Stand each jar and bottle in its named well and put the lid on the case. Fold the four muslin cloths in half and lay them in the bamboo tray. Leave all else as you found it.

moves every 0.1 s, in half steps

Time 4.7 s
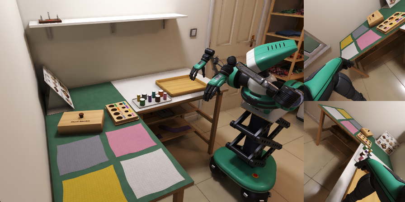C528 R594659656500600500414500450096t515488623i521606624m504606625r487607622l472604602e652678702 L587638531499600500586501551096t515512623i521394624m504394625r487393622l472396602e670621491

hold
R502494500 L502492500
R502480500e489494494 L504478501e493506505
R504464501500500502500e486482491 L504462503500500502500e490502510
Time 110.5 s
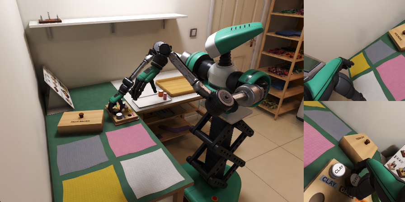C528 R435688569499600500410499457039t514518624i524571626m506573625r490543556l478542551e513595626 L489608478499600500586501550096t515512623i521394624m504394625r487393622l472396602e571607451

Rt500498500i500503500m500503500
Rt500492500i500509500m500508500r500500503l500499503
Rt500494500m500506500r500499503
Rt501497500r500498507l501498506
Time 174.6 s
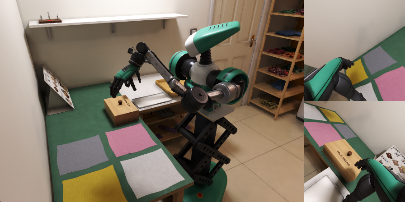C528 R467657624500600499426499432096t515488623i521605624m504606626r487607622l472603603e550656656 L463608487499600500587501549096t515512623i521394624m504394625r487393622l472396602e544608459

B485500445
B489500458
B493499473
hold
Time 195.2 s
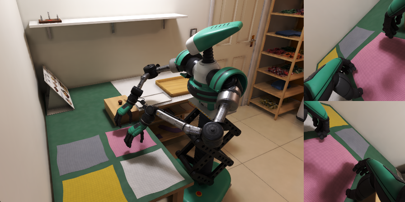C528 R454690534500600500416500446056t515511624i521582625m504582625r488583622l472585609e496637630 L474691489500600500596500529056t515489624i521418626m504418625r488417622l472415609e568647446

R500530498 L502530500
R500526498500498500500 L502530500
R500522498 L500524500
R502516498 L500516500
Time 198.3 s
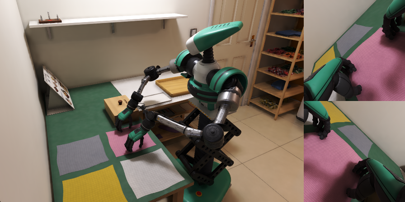C528 R454698533500600500417500445045t515518624i521576625m504581625r488578622l472579609e497641629 L474698489499600500596501529041t515478624i521423625m504420625r488423622l472421609e569650447

Rt502527495i500488498m500492499r500496500l500497500 Lt501485497i500509499m500508499r500505500l500504500
Ri500490499m500490499r500494500l500494500 Lt500495499r500506500l500505500
Rt500502500i500495500r500492500l500492500 Lt499515503i500497501m500498501r500498500l500497500
Rt498478504i500510501m500501501r500504500l500503500 Lt499516503i500495501
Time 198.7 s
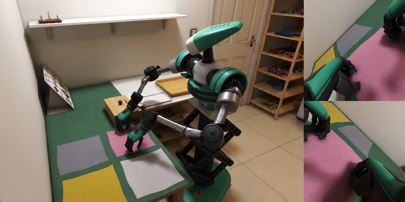C528 R454698533499600500417499445017t516537621i521566624m504573624r488571622l472572609e497641629 L474698489499600500596501530036t515476624i521426625m504424625r488425622l472423609e569650447

Ri500512502m500504502r500506500 Li500495501r500495500
Ri500512502m500505502 Lt500506500i500495500
Rt500491501i500507500 Lt500506500
Rt500494501i501506500m500504501 Lt500502500
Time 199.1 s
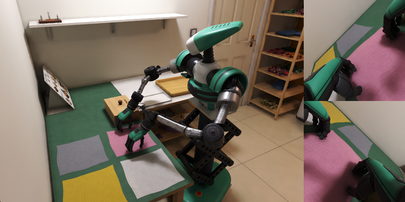C528 R454698533499600500417499445044t515518624i521578625m504576625r488577622l472579609e497641629 L474698489499600500596501529046t515484624i521422625m504423625r488422622l472420609e569650447

R498500500500500500500t500495501m500504501l500501500 L498500500
Ri500499500m500505501
R500502500i500497500 L500500500500500500500
hold
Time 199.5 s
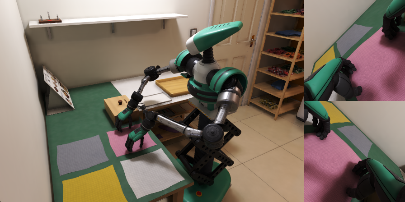C528 R454698533499600500417499445049t515515625i521578625m504578626r488578622l472580609e497641629 L474698489499600500596501529047t515484624i521421625m504423625r488422622l472420609e569650447

Li500501500m500499500
Rt500499500 L498502500i500502500
R500504500 L498504500
R500506500m501501500 L500504500
Rt500500499 Lt500499500i500501500m500499500
Rt500504500i500496500m500496500r500496500l500497500 Lt500496500i500504500m500503500r500504500l500503500
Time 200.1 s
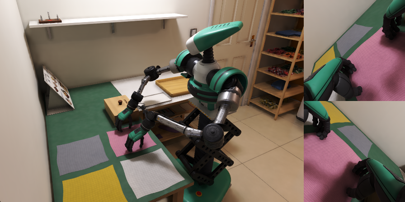C528 R454698533499600500416499445048t515515624i521578625m504579626r488578622l472580609e497641629 L474698489499600500596501530047t515484624i521422625m504423625r488422622l472420609e569650447

R500506500t500505500i500495500m500495500r500495500l500496500 Lt500495500i500505500m500505500r500505500l500504500
Ri500495500m500495500r500495500l500496500 Lr500505500l500505500
Rt500506500i500495500m500494500r500495500l500496500 Lt500495500i500505500m500505500r500505500l500505500
Ri500495500m500494500r500495500l500495500 Lt500495500i500505500m500505500r500505500l500505500
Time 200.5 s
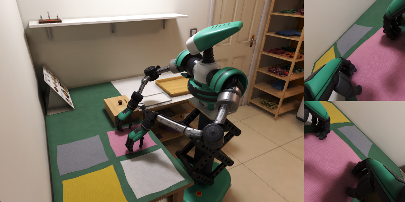C528 R454698533499600500417499445043t515515625i521572625m504575626r488572622l472575609e497641629 L474698489499600500596501530040t515482625i521424626m504428625r488428622l472426609e569650447

Rt500506500i500495500m500494500r500495500l500495500 Lt500495500i500505500m500505500r500505500l500505500
Rt500507499i500495500m500498499r500495500l500495500 Lt500494500i500506500m500505500r500505500l500505500
Ri500495500r500495500l501495500 Lt500494499i500507499m500505500r500505500l500505500
Rt500503499i500495500r500495500l501494500 Lt500493499m500505500r500505500l500505500
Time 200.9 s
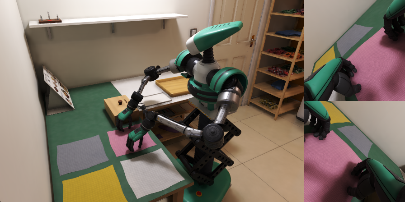C528 R454698533499600500417499445037t514518625i521566625m504573625r488566622l472569609e497641629 L474698489499600500596501530033t515478625i521426626m504434625r488434622l472432609e569650447

Ri500495500r500495500l500494500 Lt500494499i500507499m500505500r500505500l500506500
Ri500494500r500495500l500495500 Lt500496500m500505500r500505500l500506500
Ri500494499r500495500l500494500 Lt500496500i500502500m500505500r500505500l500506500
Ri500493499r500495500l500494500 Lt500496500i500499500m500505500r500505500l501506500
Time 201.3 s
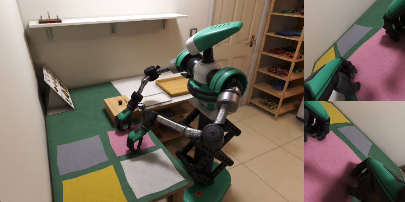C528 R453698533499600500417499445032t515520624i522562626m504573625r488559622l472561609e497641629 L474698489499600500596501530022t515472624i521429626m504441625r488441622l472440609e569650447

Rt500503500i499496499r500502500l500501500 Lt500495500m500505500r500505500l501506500
Rt501516497i499490497m500496499 Lt500495500m500505500r500505500l500506500
Rt503528492i499485494m500492498r500503500 Lt500494500i500501500m500505500r500506500l500506500
Rt503531490i499482493m500490498l500500499 Lt500493500m500505500r500506500l500506500
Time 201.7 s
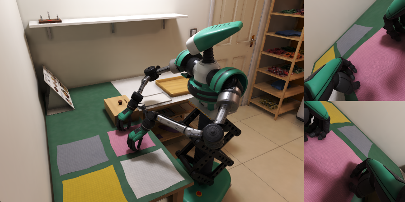C528 R454698533499600500417499445011t516535621i521552623m504570624r488560622l472562609e497641629 L474698489499600500596501529017t515469625i521428626m504446626r488447622l472447610e569650447

Ri499488495m500492498r500498500l500498500 Lt500498500m500506500r500506500
Ri499488496m500493499r500496500l500496500 Lm500506499
Rt500486505i500504502m500504502r500497500l500497500 Lt501486496i500506499m500504498r500494499l500493500
Rt500492505i500501502m500500503r500495500l500495500 Lt503473490i500512497m500506496
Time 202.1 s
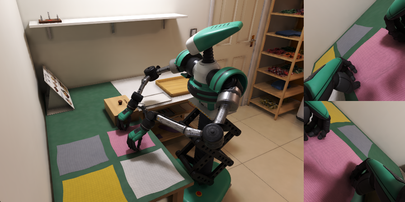C528 R454699533499600500416499445000t515543619i522550623m504561623r488558622l472559609e497641629 L474698489499600500596501529015t515470626i521429625m504450626r488453622l472451610e569650447

Rt500495504i499500502m500499502r500494500l500495500 Lt504463484i499517495m501508495
Rt500501502r500494500l500495500 Lm501508495
Rt500503501i500497500m500496501r500494500l501494500 Lt501482490
R500500500t500504500i500496499m500495500r500495500l501495500 L498500500t501488493i500510497r500501500
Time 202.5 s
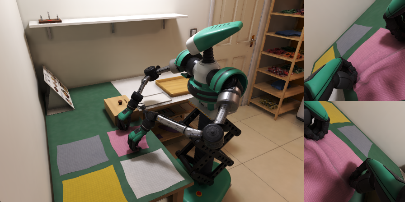C528 R454698533499600500417499445003t515537624i521550626m504561626r487550622l472552609e497641629 L474699489499600500596501529000t517444617i520438624m504456622r488445621l472444610e569650447

Rt500505500m500495500 L498498500t502489494l500501500
R498502500t500506499m500494499 Lm500503499
Rt500507500m500494500 Lm500504499
Rt500508499m500495500 Lt502489494i500512496r500501500
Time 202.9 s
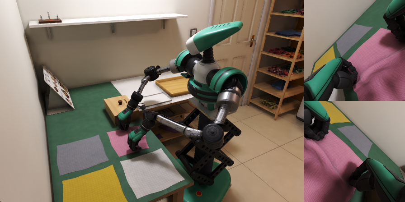C528 R454698533499600500417500445000t515538626i521549625m504554625r487547622l473549609e497641629 L474698489499600500596501530000t517443617i521437624m504458621r488446621l472445610e569650447

Rt500509499m500495500 Lt502489494l500501500
Rt501507498m500495499 Lt498516507i500498501m500495504l500503500
Rt501514496i499494498 Lt498513507i499501501r500504500l500506500
Rt503527490i498487494m500494497 Lt498511506
